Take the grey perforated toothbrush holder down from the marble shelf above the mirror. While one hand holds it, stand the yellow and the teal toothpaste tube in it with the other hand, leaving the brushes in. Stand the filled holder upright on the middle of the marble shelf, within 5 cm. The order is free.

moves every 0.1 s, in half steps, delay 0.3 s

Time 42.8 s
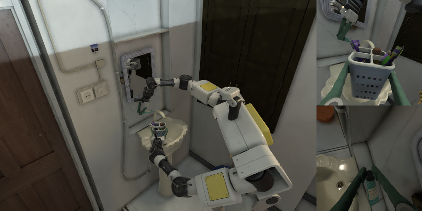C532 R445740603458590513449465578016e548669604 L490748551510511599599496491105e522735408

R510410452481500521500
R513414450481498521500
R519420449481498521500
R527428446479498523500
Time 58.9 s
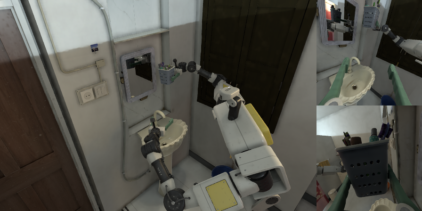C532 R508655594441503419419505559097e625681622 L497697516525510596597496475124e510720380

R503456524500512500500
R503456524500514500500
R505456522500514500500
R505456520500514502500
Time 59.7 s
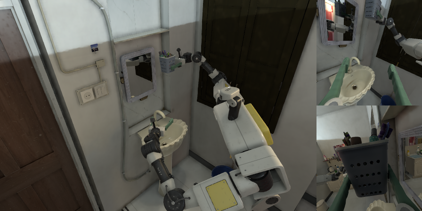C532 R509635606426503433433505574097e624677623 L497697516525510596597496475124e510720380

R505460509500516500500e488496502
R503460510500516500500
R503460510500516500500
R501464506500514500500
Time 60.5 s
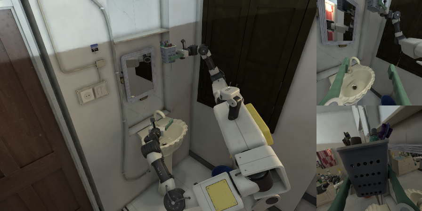C532 R511618612412503452452505588097e619674623 L497697516525510596597496475124e510720380

R494476503500512500500e433494499
R496480499502510500500e469486496
R500480498502510500500e492484499 Le500498500
R500478498500510500500e495484497
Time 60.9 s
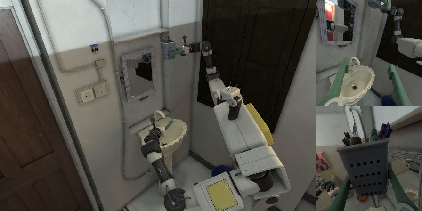C532 R511610613407503462463505593097e607673624 L497697516525510596597496475124e510720380

R496476499500510500500e497484496
R494476499500512500500e499484496
R492474499500514500500e499482496
R492472497500514502500e497480496
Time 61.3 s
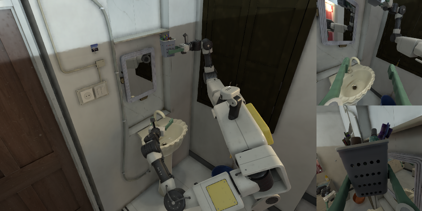C532 R510606613405504469469505595097e602670624 L497697516525510596597496475124e510719380

R491470495500514502500e497476496
R491474495500516500500e493476495
R491478495500514500500e493478495
R491482495500510500500e497484496
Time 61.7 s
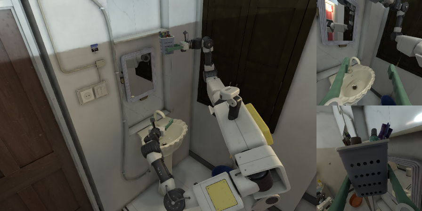C532 R508601613403504478478505597097e602666623 L497697516525510596597496475124e510720380

R494484497500508502500e494484497
R496490499500506502500e496492499
hold
R500496500
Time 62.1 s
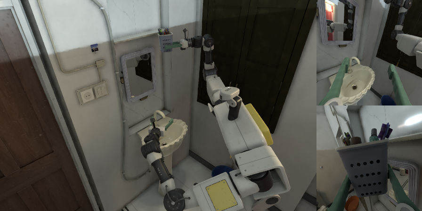C532 R506596612401504488489505599097e601661622 L497697516525510596597496475124e510720380

R500498498500500500500 L500500500
R500498498
hold
hold
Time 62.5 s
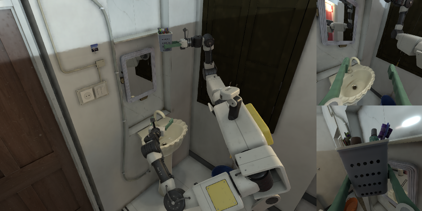C532 R505595612400503492492505600097e600660622 L497697516525510596597496475124e510720380

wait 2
R498498498
R494494497500502500500
R487492496
R479488493502502498500
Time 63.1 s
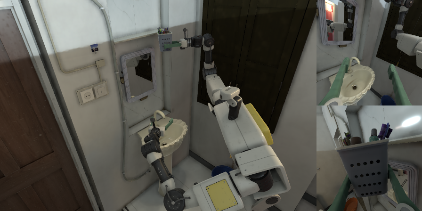C532 R505595612400504492492505600097e600660622 L497697516525510596597496475124e510720380

R471482492502504498500
R462478491500506498500
R458476488500506500500
R458474486502508500500
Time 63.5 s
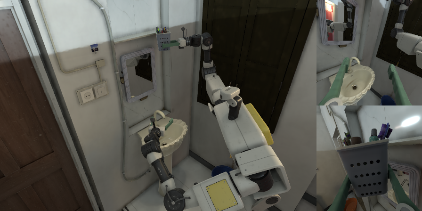C532 R501593611400505493493505600097e598658621 L497697516525510596597496475124e510720380

R458474486502508500500
R459472483500508500500
R460470485500510500500
R461468483500510500500
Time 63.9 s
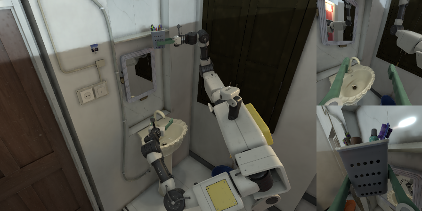C532 R492587608400506498499504600097e591650618 L497697516525510596597496475124e510720380

R463466481500510500500
R465466481500510500500
R465466481500510500500
R467464480500512502500
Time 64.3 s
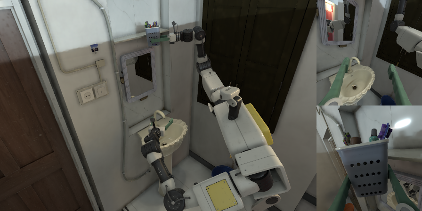C532 R483581605400507505505505600097e584642614 L497697516525510596597496475124e510720380

R469464480500512502500
R469466482502512500500
R472466486502512500500
R474470489500512502500
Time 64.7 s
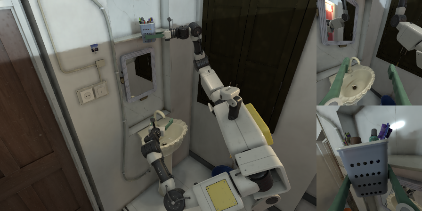C532 R475574601401507513513505599097e578633607 L497697516525510596597496475124e510720380

R477472495500514502500e473476467
R480474503500514502500e473478467
R483480506500514500500e480480470
R488484512500514500500
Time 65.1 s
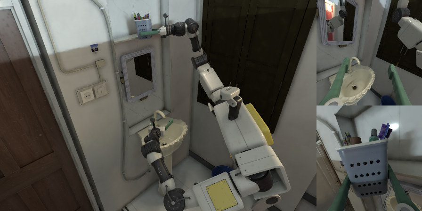C532 R469568598402507520521504598097e573625599 L497697516525510596597496475124e510720380

R490486516502514502500
R493488523502514502500
R496492529500514500500
R498496533500514500500
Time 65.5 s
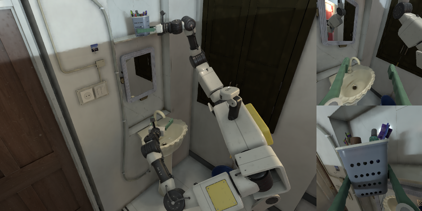C532 R465563600405507532532504595097e568620592 L497697516525510596597496475124e510720380

R501500536500516502500
R502500540500516502500
R504502542502514500500e488508500
R504502542502514500500e484512500
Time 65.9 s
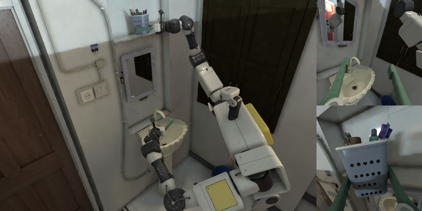C532 R464562606409507540541504591097e567618590 L497697516525510596597496475124e510720380

R502504542500516500500e484512500
R504502542500516502500e484510500
R503502540502516502500e486510502
R501502538502516500500e484512500
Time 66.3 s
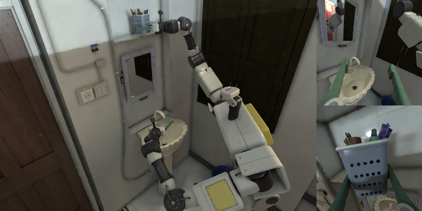C532 R465562616415507552552503585097e565619590 L497697516525510596597496475124e510720380

R499502535502514500500e482512499
R496504531502514502500e484514500
R493506525502514502500e486514502
R491504519504514501500e486510500
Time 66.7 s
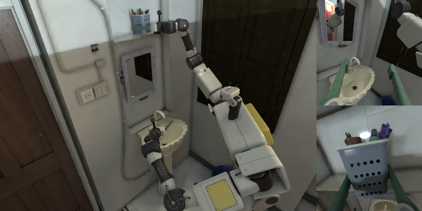C532 R465563624420506560560503580097e561622590 L497697516525510596597496475124e510720380

R488504514504512501500e486512500
R487506510504512501500e484512500
R487504508504510501500e486512500
R489506506504508499500
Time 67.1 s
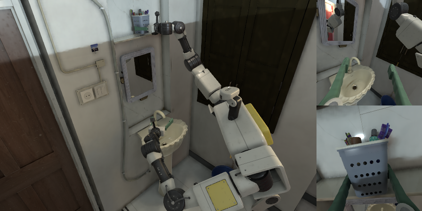C532 R463564631428505569569502572097e558624590 L497697516525510596597496475124e510720380

R495506505504506499500
R500504500
R500506500
R500504500
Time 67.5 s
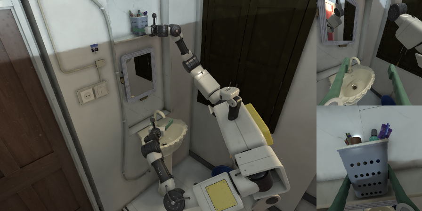C532 R461566632433503574574500567097e555627589 L497697516525510596597495475124e510720380

R500504500500500500523
hold
hold
hold
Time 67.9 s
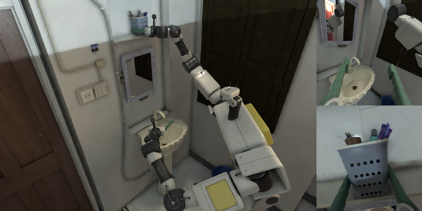C532 R460567632434502575575500566097e555628590 L497697516525510596597496475124e510720380

hold
hold
hold
hold
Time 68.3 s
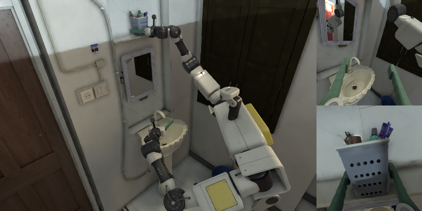C532 R460567633434502575575499566120e555628590 L497697516525510596597496475124e510720380

hold
R509500491
R519498479e492504499
R530498468e479512495
R537500459e470516488
R538500456e460514475
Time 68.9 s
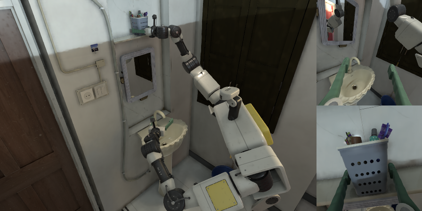C532 R462567631434502575575499566120e555628590 L497697516525510596597496475124e510720380

R536498457e454508462
R529498464e450512456
R524498470e447518455
R521502475e450520456
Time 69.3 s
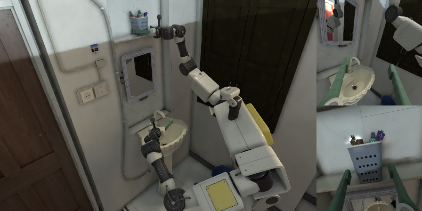C532 R470567622433501574574500567120e549632588 L497697516525510596597496475124e510720380

R523502475e453520454
R530500466e453524450
R535500459e455524454
R529502464e469522466
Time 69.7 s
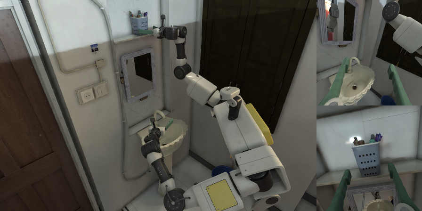C532 R476566616433502574574499567120e538636580 L497697516525510596597496475124e510720380

R521502477e483514482
R509502491498502498500e495506495
hold
hold
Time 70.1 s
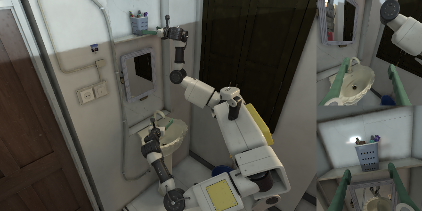C532 R482566608433502574574499567120e529641570 L497697516525510596597496475124e510720380

R500500498
hold
hold
R500498500
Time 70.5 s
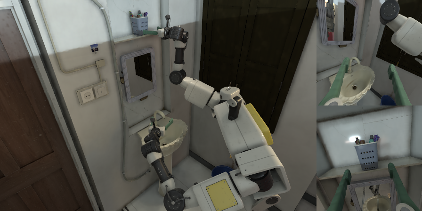C532 R483567608434503575575500566120e529641570 L497697516525510596597496475124e510720380

R500498498
hold
hold
hold
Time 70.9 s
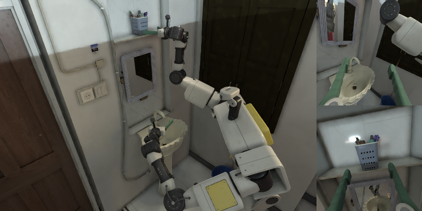C532 R483566607434503575575500566120e529641570 L497697516525510596597496475124e510720380

hold
hold
hold
hold
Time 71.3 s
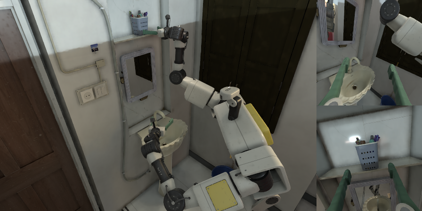C532 R483566607434503575575500566120e529641570 L497697516525510596597496475124e510720380

hold
hold
hold
hold
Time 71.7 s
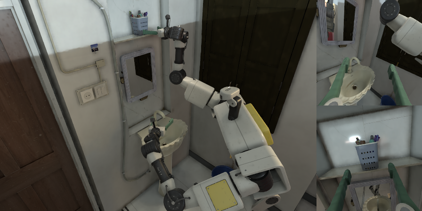C532 R483566607434503575575500566120e529641570 L497697516525510596597496475124e510720380

done
